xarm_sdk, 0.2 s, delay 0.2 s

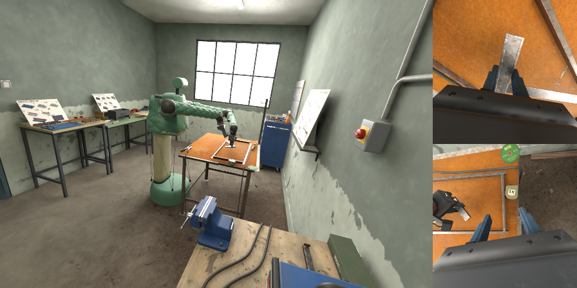R 729 -277 270, 42 8 -91, 17 -98 0, 60. L 762 -45 95, 0 1 -100, -57 82 1, 29. Base. Camera 1075 -1924 736, -24 92 -32, 96 28 9
right.set_servo_cartesian([729.3, -277.4, 269.7, -179.7, -25.2, 9.8])
right.set_gripper_position(462)
left.set_servo_cartesian([761.6, -44.9, 95.2, 179.6, 0.0, -145.0])
left.set_gripper_position(221)
base.move(0.0, 0.0, 0.0)

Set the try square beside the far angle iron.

right.set_servo_cartesian([729.2, -277.5, 269.6, -179.8, -25.1, 9.9])
left.set_servo_cartesian([806.3, -110.3, 94.9, 179.7, 0.0, -162.0])
left.set_gripper_position(0)
